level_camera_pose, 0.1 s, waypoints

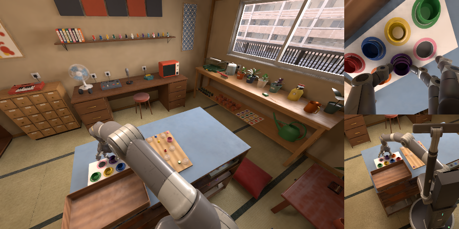R -435 794 520, -2 100 1, -98 -3 18, 41, tips 0 -33 176, 30 95 177, 0 31 178, -30 95 177. Base. Camera 854, 0 61 79, 100 0 0
R391698380498600501402497518041t500500500i500500500m500500500r500500500 B500500500

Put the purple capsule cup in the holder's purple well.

R391701380497600501402497519027t500504500m500495499 B500500499
